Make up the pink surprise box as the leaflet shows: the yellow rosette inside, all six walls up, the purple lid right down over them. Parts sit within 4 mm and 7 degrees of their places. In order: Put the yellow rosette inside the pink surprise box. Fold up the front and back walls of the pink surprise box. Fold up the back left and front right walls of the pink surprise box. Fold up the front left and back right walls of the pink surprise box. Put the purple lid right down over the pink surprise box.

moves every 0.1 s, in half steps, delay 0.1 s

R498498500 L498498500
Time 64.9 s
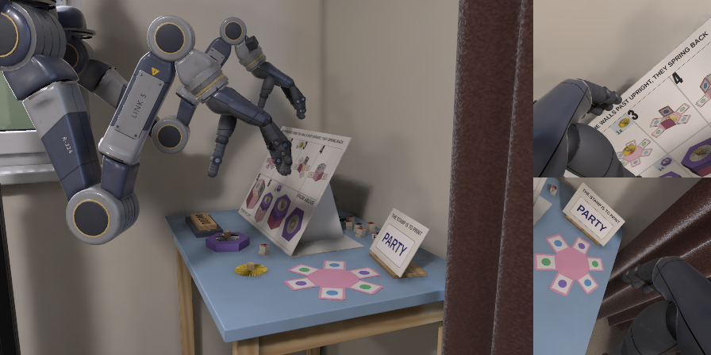C511 R490532440500600500598500520096t515488623i521606624m504606625r487607622l472604602e430548434 L509515549500600500402500479096t515512623i521394624m504394625r487393622l472396602e438526548

L493500487
L485504463
L476506438
L471508418
L471506422
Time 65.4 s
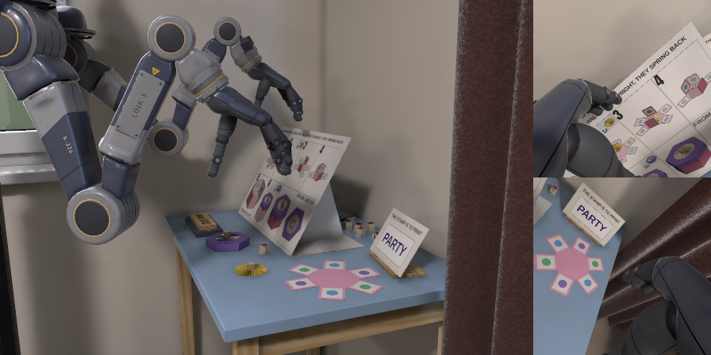C511 R490532440500600500598500520096t515488623i521606624m504606625r487607622l472604602e430548434 L505516539500600500402500479096t515512623i521394624m504394625r487393622l472396602e437528545

L477506440
L487502465
hold
L498500500
hold
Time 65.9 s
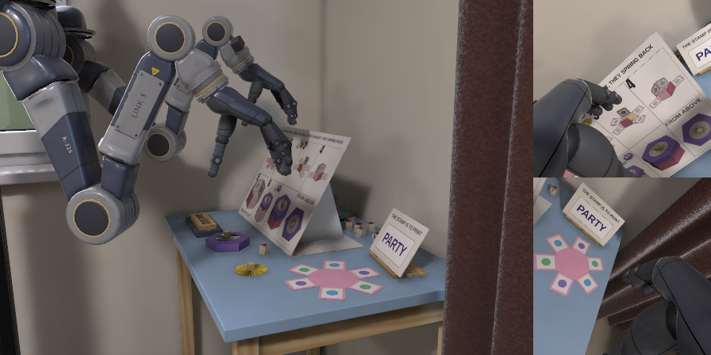C511 R490532439500600500598500520096t515488623i521606624m504606625r487607622l472604602e430548434 L501518528500600500402500479096t515512623i521394624m504394625r487393622l472396602e435530539

hold
hold
hold
L494498503
hold
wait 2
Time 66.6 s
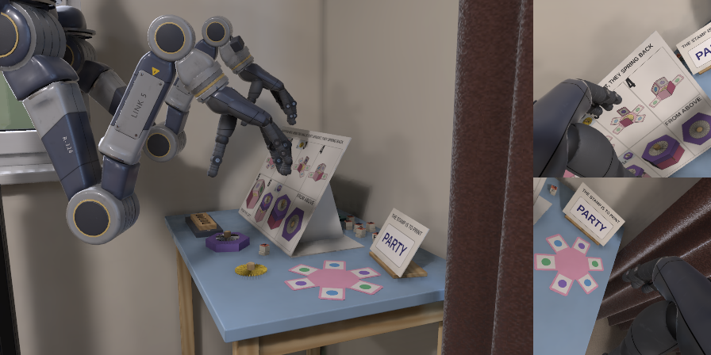C511 R490532439500600500598500520096t515488623i521606624m504606625r487607622l472604602e430548434 L501518528500600500402500479096t515512623i521394624m504394625r487393622l472396602e435530539

B501499499
B508496493
R498500500 B519491483
B530485472
B539480463
B545477458
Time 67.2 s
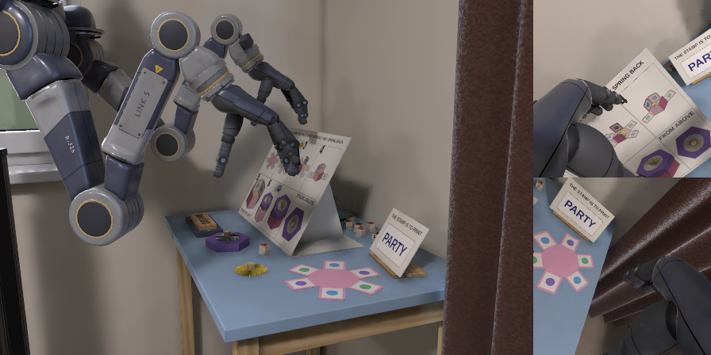C511 R495531432500600500599500516096t515488623i521606624m504606625r487607622l472604602e436548429 L510517520500600500401500484096t515512623i521394624m504394625r487393622l472396602e446530534

B547476456
B544477459
L492494501500500498500 B538480464
B529485472
L490496503 B518491483
